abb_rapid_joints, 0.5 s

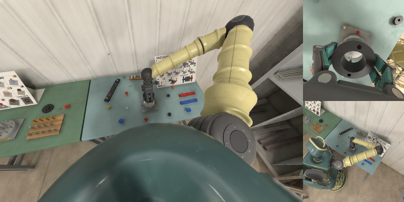R joints 111 60 44 130 80 63 -2, 531 -283 130, 0 0 -100, -94 35 0, 93. Torso joints 827. Base. Head -33 57. Camera 110 -39 802, 46 -30 -84, -54 -84 0
MoveAbsJ [110.6,60.5,44.4,130.0,79.9,62.8,-1.7], vmax, fine, tool0;
g_MoveTo 93.3;
Set_torso [826.6];
Set_base [0.0,0.0,0.0];
Set_head [-32.8,56.6];

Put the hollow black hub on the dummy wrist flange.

MoveAbsJ [109.9,60.2,44.1,129.8,79.0,62.1,-1.3], vmax, fine, tool0;
g_MoveTo 83.7;
Set_base [0.2,0.0,0.0];
